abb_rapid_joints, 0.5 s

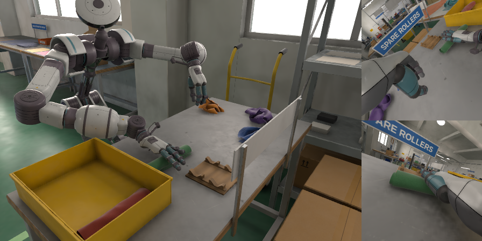R joints 100 51 -89 98 3 -57 105, 915 -270 812, 53 4 -85, 81 -34 49, 35, tips 72 128 91, 38 177 119, 6 190 125. L joints 110 38 -68 102 63 -76 36, 806 58 1003, 0 0 -100, -91 42 0, 30, tips 21 -33 153, 29 -83 155, 6 -83 155. Torso joints 370. Base. Camera 1516 -961 1465, -56 71 -42, 78 62 1
T_ROB_R: MoveAbsJ [100.3,50.6,-88.9,97.8,2.7,-57.2,104.9], vmax, fine, tool0;
T_ROB_R: g_MoveTo 34.7;
T_ROB_R: Set_thumb [71.9,128.4,91.4];
T_ROB_R: Set_index [37.8,177.2,119.4];
T_ROB_R: Set_middle [6.2,189.6,125.4];
T_ROB_L: MoveAbsJ [110.4,38.2,-68.2,102.0,62.5,-76.0,35.7], vmax, fine, tool0;
T_ROB_L: g_MoveTo 30.0;
T_ROB_L: Set_thumb [21.5,-32.8,153.2];
T_ROB_L: Set_index [29.4,-83.1,154.8];
T_ROB_L: Set_middle [5.8,-83.4,154.7];
Set_torso [369.8];
Set_base [0.0,0.0,0.0];

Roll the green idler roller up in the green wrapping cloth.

T_ROB_R: MoveAbsJ [101.2,47.8,-89.2,92.1,2.2,-54.8,104.9], vmax, fine, tool0;
T_ROB_R: g_MoveTo 35.7;
T_ROB_R: Set_thumb [72.7,127.8,92.2];
T_ROB_R: Set_index [37.7,177.0,119.4];
T_ROB_R: Set_middle [6.2,189.7,125.3];
T_ROB_L: MoveAbsJ [110.4,38.1,-68.2,101.8,62.5,-76.0,35.7], vmax, fine, tool0;
T_ROB_L: g_MoveTo 30.4;
T_ROB_L: Set_thumb [21.5,-33.0,153.2];
T_ROB_L: Set_middle [5.8,-83.3,154.9];
Set_base [-0.1,-0.1,0.0];
